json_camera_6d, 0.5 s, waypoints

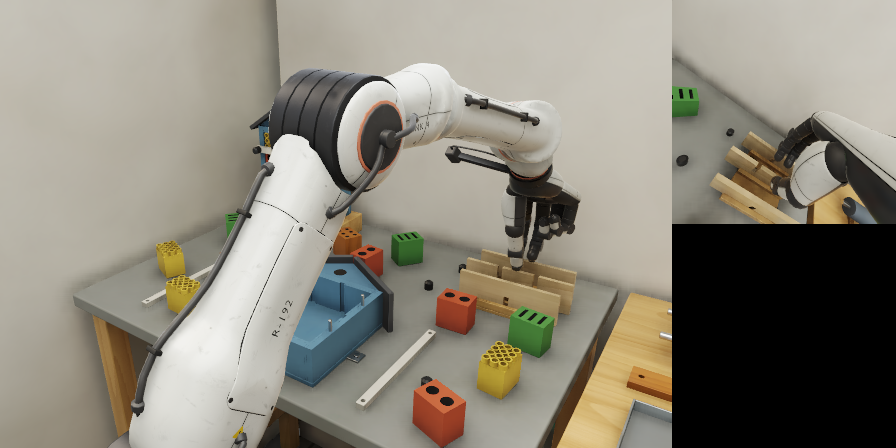R 335 55 1044, 2 92 39, 58 -33 75, 25, tips 21 44 177, 34 90 178, 9 90 178, -14 57 94, -30 56 84. Base. Camera 1384, -2 -92 -39
{"arm": {"position": [0.335, 0.055, 1.044], "rotation": [-0.817, -0.209, 0.538, 0.577, -0.330, 0.747], "gripper": 0.025, "thumb": [0.021, 0.044, 0.177], "index": [0.034, 0.090, 0.178], "middle": [0.009, 0.090, 0.178], "ring": [-0.014, 0.057, 0.094], "little": [-0.030, 0.056, 0.084]}, "base": [0.000, 0.000, 0.000]}

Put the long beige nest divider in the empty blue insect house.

{"arm": {"position": [0.334, 0.079, 1.053], "rotation": [-0.817, -0.217, 0.535, 0.577, -0.329, 0.748], "gripper": 0.013, "thumb": [0.021, 0.051, 0.177], "index": [0.034, 0.084, 0.178], "middle": [0.009, 0.086, 0.178], "ring": [-0.014, 0.057, 0.094], "little": [-0.030, 0.056, 0.084]}, "base": [0.000, 0.000, 0.000]}
